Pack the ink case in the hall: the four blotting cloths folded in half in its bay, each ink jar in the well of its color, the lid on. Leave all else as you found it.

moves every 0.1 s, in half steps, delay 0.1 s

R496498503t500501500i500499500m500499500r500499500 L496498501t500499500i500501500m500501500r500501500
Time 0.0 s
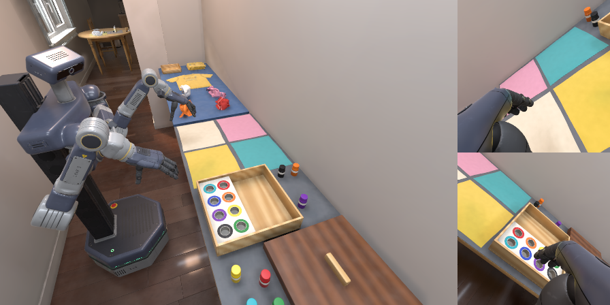C538 R436629373500600500593500536096t515488623i521606624m504606625r487607622l472604602e367636342 L438635485500600500407500464096t515512623i521394624m504394625r487393622l472396602e362637456

R498502512 L497502507
R502508530i500498501 L498506514t500498501i500502501m500502500r500502500l500502501
R506516554502500500500t500501501m500498500r500498500l500498501 L500514526498500498500m500502500r500502500
R509522576504500499500t500503501i500498501m500496500r500497500l500497502 L501520534t500498501i500502501m500503500r500503500l500502501
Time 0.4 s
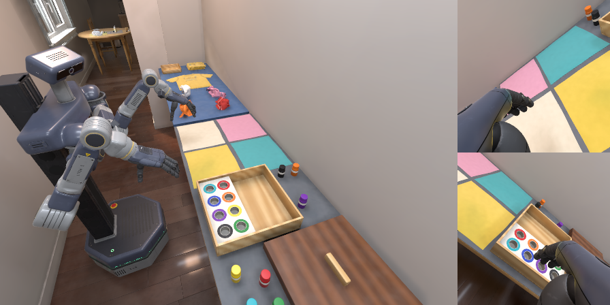C538 R436630377500600500593500536096t515489623i521604625m504605625r487606622l472604602e368636343 L438636487500600500407500464096t515511623i521396625m504395625r488395622l472397603e362637456

R510524585504502499500m500497500e525506506 L499522538497502496500
R511526587t500501500m500499500l500501499 L500522540497502496500t500498500m500501500r500501500l500498499
R509526588504500499500t500504501i500499500r500498500l500498501 L500522540496500499500t500496501i500501500r500502500l500502501
R509526588t500511502i500495501m500497500r500496500l500497501 L500522540496500499500t500488502i500505501m500503500r500504500l500504502
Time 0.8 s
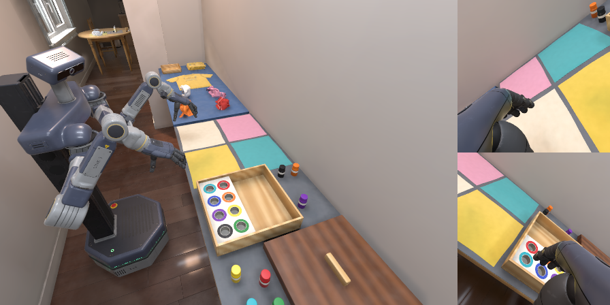C538 R440637398500600503593499536095t515492624i521602625m504602625r488602622l472600604e376638345 L439642496502600497407501464095t515508624i521398625m504397625r488398622l472397603e365641459

R510526585504502499500t500503501i500497500m500499500e538496515 L499522538t500497501i500503500m500501500l500502501
R508526586504502499500t500510502i500496501m500496500r500496500l500499500 L499522538497500496500t500491502i500504501m500504500r500504500l500503502
R508526586504500499500t500497499i500498499m500496500r500498500 L500522540t500503499i500502499m500504500r500502500l500499499
R509526588504500499500t500498499m500495500r500498500 L500524540498502498500t500502498i500502499m500505500r500502500l501500500
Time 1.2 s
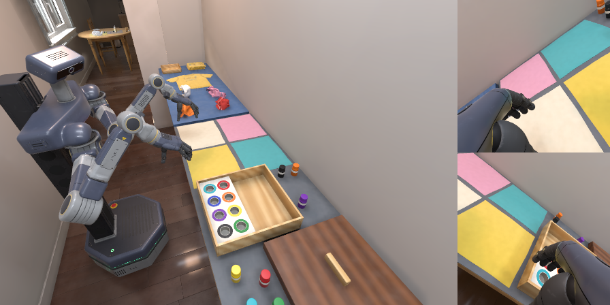C538 R442642414500600505594498535083t515500626i521598626m504599625r488598622l473595607e383637347 L440647504503600495406502465083t515499626i521402626m504400625r488402622l472401605e366643460

R511526587504502499500i500498499r500498500l499502499e553490529 L500522540498502498500i500502499m500504500r500502500l500501500e512504512
R511526587504502499500t500500499i500498500m500497500r500497500l499502499e553488533 L499522538498500498500t500501499m500501500r500504500l500505502e510504511
R508526586504500499500t500502499i500497500m500497500r500497500l499501500e554492537 L499520538497500496500t500489501i500507501m500505500r500503500
R508526586504500499500t500503499m500497500r500497500e555492543 L499522538497500496500t500498500i500501500m500501500r500503500l500503502
